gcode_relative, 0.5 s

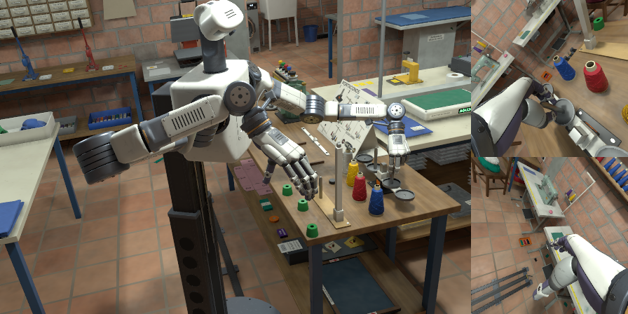R 359 -420 475, 0 -1 -100, 96 -29 0, 96, tips 15 -12 123, 21 106 124, 4 106 125, -13 107 122, -28 104 102. L 598 350 118, 0 0 -100, -15 99 0, 11, tips 14 -32 124, 25 -58 126, 5 -58 125, -10 -42 56, -22 -42 51. Base. Camera 549 -1262 976, -31 84 -44, 95 30 -10

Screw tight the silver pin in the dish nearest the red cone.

T2 G91 G1 X0.2 Y-0.5 Z-0.6 A0.1 B0.2 C55.1 S16.3
T2 M100 (thumb) 0.6 -1.6 0.0
T2 M100 (index) -1.2 -0.3 -1.1
T2 M100 (middle) 1.0 -1.1 -0.1
T2 M100 (ring) 0.2 1.3 6.0
T2 M100 (little) -0.5 1.0 5.3
